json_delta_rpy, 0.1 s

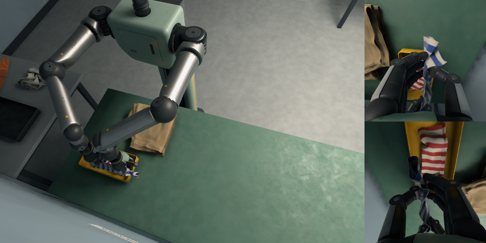R 624 -87 149, 1 0 -100, -100 -9 0, 0, tips 0 -7 143, 23 4 145, 0 10 147, -23 6 145. L 607 64 148, 0 1 -100, 100 9 0, 0, tips 0 8 143, 23 -3 145, 0 -9 147, -23 -4 145. Base. Camera 773 567 1280, -39 -27 -88, -40 91 -10

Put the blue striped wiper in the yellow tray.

{"base": {"forward": -1.0, "left": -15.5, "turn_left": -0.2}}
